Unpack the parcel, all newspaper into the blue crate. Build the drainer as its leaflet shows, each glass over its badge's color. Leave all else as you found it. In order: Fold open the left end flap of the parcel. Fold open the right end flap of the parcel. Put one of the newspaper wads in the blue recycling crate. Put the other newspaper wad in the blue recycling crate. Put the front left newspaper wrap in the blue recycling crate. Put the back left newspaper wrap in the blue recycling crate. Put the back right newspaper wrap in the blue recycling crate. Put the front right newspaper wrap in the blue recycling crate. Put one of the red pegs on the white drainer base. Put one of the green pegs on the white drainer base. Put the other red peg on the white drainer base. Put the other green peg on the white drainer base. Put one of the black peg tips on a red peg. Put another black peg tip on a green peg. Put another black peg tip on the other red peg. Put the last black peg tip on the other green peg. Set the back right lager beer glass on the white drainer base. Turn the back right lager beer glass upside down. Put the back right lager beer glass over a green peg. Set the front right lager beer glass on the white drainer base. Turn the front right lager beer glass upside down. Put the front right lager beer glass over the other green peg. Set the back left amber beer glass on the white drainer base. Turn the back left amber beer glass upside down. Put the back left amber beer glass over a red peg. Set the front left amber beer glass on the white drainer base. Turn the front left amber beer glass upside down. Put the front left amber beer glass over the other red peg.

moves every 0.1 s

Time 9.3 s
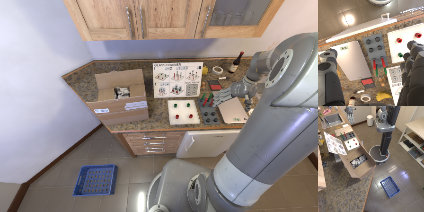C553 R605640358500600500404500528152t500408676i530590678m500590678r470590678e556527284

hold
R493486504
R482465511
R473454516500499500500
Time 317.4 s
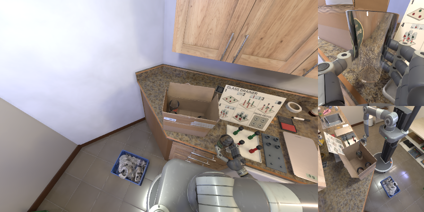C553 R616719326461500592592500539065t500454676i530545678m500542678r470539678e644621248

R500476500491500522500
R499473501486500533500
R499481501483499540500
R500488501483500543500
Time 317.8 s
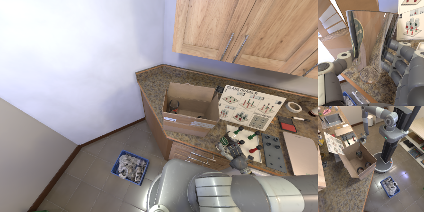C553 R617710326461501592581548534065t500454676i530545678m500542678r470539678e643611257

R500491500483500544500
R499493500483500545500
R499495501482500544500
R499497501482500544500e494500530
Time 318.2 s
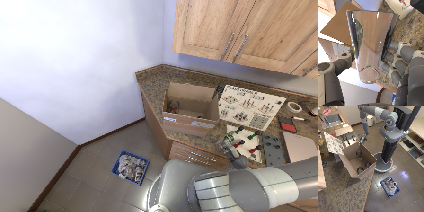C553 R616707326461500592529595512065t500454676i530545678m500542678r470539678e642608270

R500497500482501544500
R499498500483501544500
R499498500483500544500e492506529
R499500500483500544500
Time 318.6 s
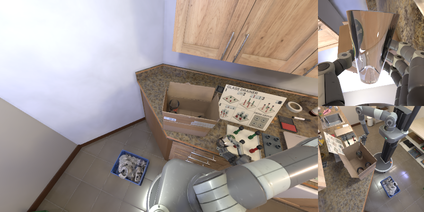C553 R616705326462500592462591484065t500454676i530545678m500542678r470539678e638608283

R500501501482500543500
R500502500482500543500
R500503500483500544500
R499505500484500540500e495511513
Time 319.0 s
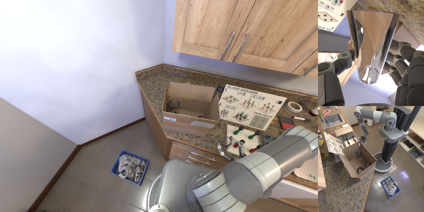C553 R616706326462500592415540465065t500454676i530545678m500542678r470539678e634613294

R499507501486500533500e499508503
R500510500491501522500e502510496
R500511499496501511500e503512497
R500507500498500504500e501508501
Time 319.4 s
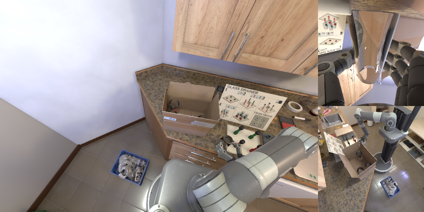C553 R616710326462500592408502462065t500454676i530545678m500542678r470539678e634617294

R500503500
R499501500
hold
R500499500500500500500t500513498i500493499
Rt500506499i500497499m500496499r500496499
Rt500499500i500501500m500501500r500501500
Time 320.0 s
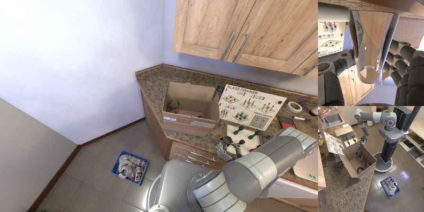C553 R616711326462500592408500462065t500454676i530545678m500542678r470539678e634618294

Rt500498500i500502500m500502500r500502500
Rt500497500i500503500m500503500r500503500
Rt500496500i500504500m500504500r500504500
Rt500491500i500509500m500510500r500514500
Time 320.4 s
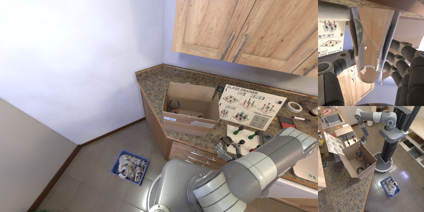C553 R616711326462500592408501462071t500451676i530548678m500545678r470542678e634618294

Rt500491500m500511500r500514500
Ri500505500
Rt500497500
hold
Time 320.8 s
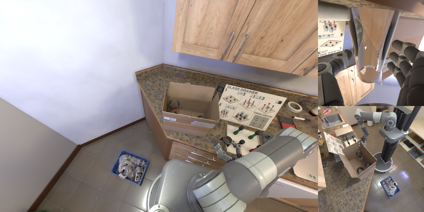C553 R616711326462500592408501462089t500443676i530555678m500555678r470555678e634618294

R500495500491500496500e491479516
R499488501477500491500e474448539
R498484502470500488500e457433552
R498484502469500487500e447433548
